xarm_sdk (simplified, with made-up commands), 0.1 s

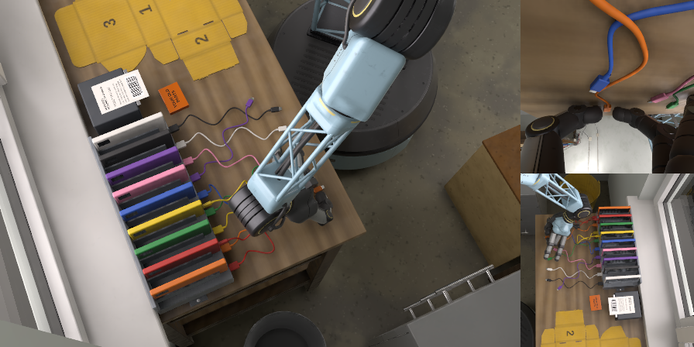R 626 69 748, -55 32 -77, -60 -80 10, 14, tips 0 -19 157, 30 126 156, 0 18 160, -30 125 157. Camera 1074 107 2052, -31 -13 -94, -38 92 0
arm.set_servo_cartesian([626.1, 68.9, 747.7, 172.5, 39.0, -41.6])
arm.set_gripper_position(79)
arm.move_thumb(0.0, -19.4, 156.5)
arm.move_index(30.3, 126.2, 155.6)
arm.move_middle(0.0, 18.2, 160.2)
arm.move_ring(-30.3, 124.8, 156.6)

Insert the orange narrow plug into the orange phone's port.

arm.set_servo_cartesian([626.0, 67.1, 743.8, 171.7, 38.9, -42.3])
arm.set_gripper_position(38)
arm.move_thumb(0.0, -16.3, 158.5)
arm.move_index(30.3, 125.0, 156.7)
arm.move_middle(0.0, 13.1, 160.2)
arm.move_ring(-30.3, 125.1, 156.4)
